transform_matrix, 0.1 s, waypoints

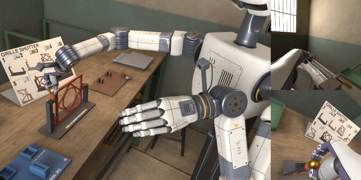R 641 -409 236, 0 0 -100, 26 -96 0, 21, tips 16 28 125, 24 63 125, 6 64 125, -10 42 56, -22 42 51. L 553 128 470, 57 -58 -58, -82 -38 -42, 96, tips 15 12 123, 21 -106 124, 4 -106 125, -13 -107 122, -28 -104 102. Camera 818 504 811, -48 -72 -51, -87 48 14
right matrix: 0.965 0.264 -0.001 0.641 0.264 -0.965 0.003 -0.409 -0.001 -0.003 -1.000 0.236; gripper: 0.021; thumb: 0.016 0.028 0.125; index: 0.024 0.063 0.125; middle: 0.006 0.064 0.125; ring: -0.010 0.042 0.056; little: -0.022 0.042 0.051
left matrix: -0.024 -0.822 0.569 0.553 -0.720 -0.381 -0.580 0.128 0.694 -0.424 -0.582 0.470; gripper: 0.096; thumb: 0.015 0.012 0.123; index: 0.021 -0.106 0.124; middle: 0.004 -0.106 0.125; ring: -0.013 -0.107 0.122; little: -0.028 -0.104 0.102

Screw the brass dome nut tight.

right matrix: 0.961 -0.277 -0.005 0.639 -0.277 -0.961 -0.001 -0.412 -0.005 0.002 -1.000 0.236; gripper: 0.025; thumb: 0.016 0.025 0.125; index: 0.024 0.067 0.125; middle: 0.006 0.067 0.125; ring: -0.011 0.043 0.056
left matrix: -0.025 -0.822 0.569 0.553 -0.720 -0.380 -0.581 0.127 0.694 -0.424 -0.582 0.470
